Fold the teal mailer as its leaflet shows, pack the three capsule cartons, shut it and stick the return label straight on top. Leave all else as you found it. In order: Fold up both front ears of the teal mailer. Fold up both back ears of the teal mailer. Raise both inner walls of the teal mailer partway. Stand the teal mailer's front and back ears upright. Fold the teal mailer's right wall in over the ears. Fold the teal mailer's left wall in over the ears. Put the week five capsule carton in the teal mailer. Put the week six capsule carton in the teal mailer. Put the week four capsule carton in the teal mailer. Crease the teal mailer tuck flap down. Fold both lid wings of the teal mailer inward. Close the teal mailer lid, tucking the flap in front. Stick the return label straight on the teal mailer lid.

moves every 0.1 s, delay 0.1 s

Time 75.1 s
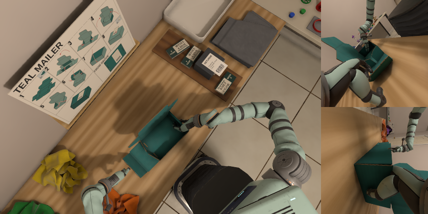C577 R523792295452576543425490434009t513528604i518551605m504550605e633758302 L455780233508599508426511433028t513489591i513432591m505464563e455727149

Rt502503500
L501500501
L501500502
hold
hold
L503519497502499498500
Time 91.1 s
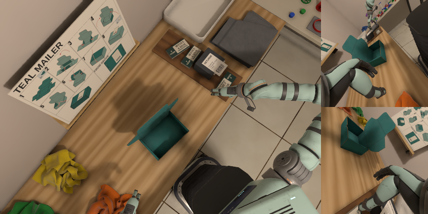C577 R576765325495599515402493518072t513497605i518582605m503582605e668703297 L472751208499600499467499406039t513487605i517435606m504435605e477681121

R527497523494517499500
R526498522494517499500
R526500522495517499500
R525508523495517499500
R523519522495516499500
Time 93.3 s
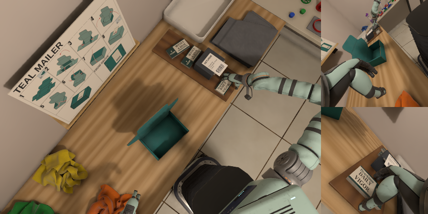C577 R593788346500600500421500561072t513497605i518582605m503582605e669713298 L472751207499600499467499406039t513487605i517435606m504435605e478680121

R496512503
R499507501 L501498498
hold
hold
hold
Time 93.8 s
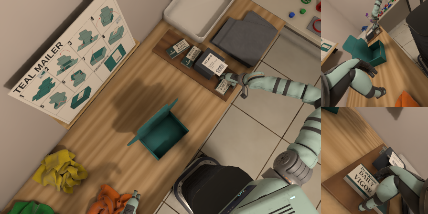C577 R591793348500600500421500561072t513497605i518582605m503582605e667720299 L472751207499600499467499406039t513487605i517435606m504435605e478680121

Rt500502500i500498500m500497500
Rt500507500i500492500m500492500
Ri500495500m500497500
Rt500504500m500499500
Rt500499500i500499500m500498500
Rt500503500i500496500m500495500
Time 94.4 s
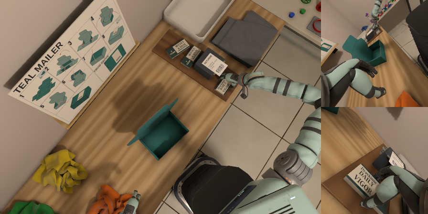C577 R591793348500600500421500561061t513503605i518576605m503578605e667720299 L472751207499600499467499406039t513487605i517435606m504435605e478680121

hold
Rt500503500i500496500m500496500
Rt500498500i500501500m500500499
Rt500503500i500498500m500499500
Rt500508500i500495500m500498500
Rt500511500i500493500m500496500
hold
Rt500510500i500492500m500495500
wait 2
R507491494m500496499
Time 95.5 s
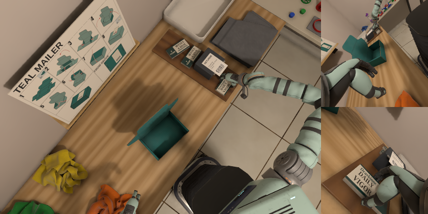C577 R591793348500600500421500561053t513505605i518571606m504572606e667720299 L472751207499600499467499406039t513487605i517435606m504435605e478680121

R512481490
R510466488
R504456486
R490461478
R477471469
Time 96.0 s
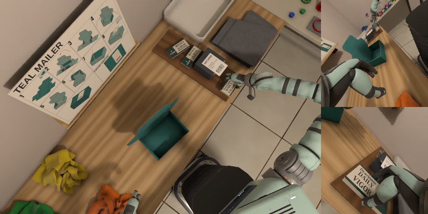C577 R595780343500600501421500561053t513505605i518571606m504571605e670704295 L472751207499600499467499406039t513487605i517435606m504435605e478680121

R470479465
R467484465499501500500
R464487467499502500500t501511500
R462490469500502500500
R459494471500503500500
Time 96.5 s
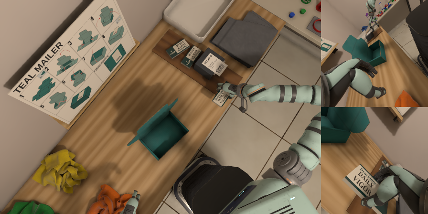C577 R575769324501600500422501563053t513505605i518571606m504571605e664713301 L472751207499600499467499406039t513487605i517435606m504435605e478680121

R457496473500505501500
R456497474500505501500
R456498475500505500500
R457499475500505500500
R457499474500505500500
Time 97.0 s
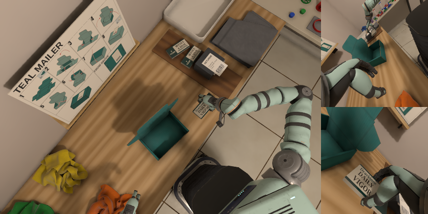C577 R553768311500600500428501569053t513505605i518571606m504571605e643730311 L472751207499600499467499406039t513487605i517435606m504435605e478680121

R458499473500504500500
R459499472500503501500
R460499470500502501500
R462499469
R463499467
